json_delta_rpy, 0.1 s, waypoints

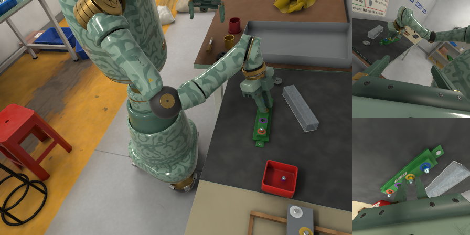R 520 -291 39, 27 -25 -93, 67 74 0, 22. L 334 48 199, 7 -96 -28, -94 -15 31, 110. Base. Camera 398 -884 682, -20 64 -74, 98 10 -18

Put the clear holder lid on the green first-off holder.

{"right": {"position": {"x": 3.5, "y": -0.2, "z": 25.9}, "rotation": {"roll": -0.2, "pitch": -0.4, "yaw": 0.3}, "grip": 0.27}, "left": {"position": {"x": -0.1, "y": -0.1, "z": -0.5}}, "base": {"forward": -0.1, "left": -0.6, "turn_left": 0.0}}
